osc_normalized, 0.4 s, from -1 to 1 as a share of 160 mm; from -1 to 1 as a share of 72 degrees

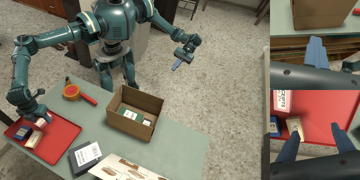R 310 -657 159, 2 1 -100, 69 73 2, 59. L 507 68 247, 11 -84 -54, -99 -12 0, 0. Base. Camera 858 -570 893, -45 43 -79, 64 77 6

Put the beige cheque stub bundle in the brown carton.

[-0.118, -0.510, -0.288, 0.001, 0.000, -0.098, -0.07, 0.000, 0.000, 0.000, 0.000, 0.000, 0.000, 1.00, 0.000, 0.000, 0.000]
